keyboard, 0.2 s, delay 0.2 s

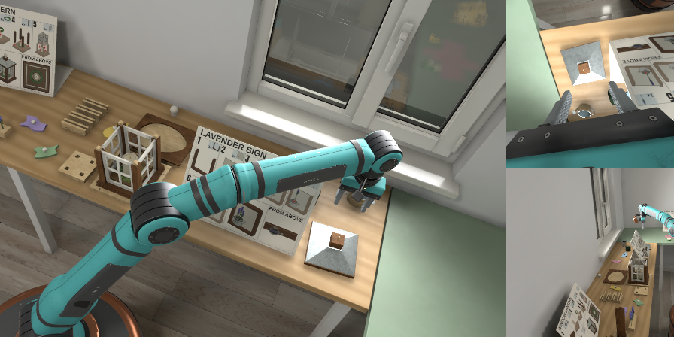R 426 932 694, 0 100 0, -97 0 25, 68. Base. Camera 1953, 12 76 64, 99 -15 0

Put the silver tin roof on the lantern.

> a1 w1 B 0 -3 0.0
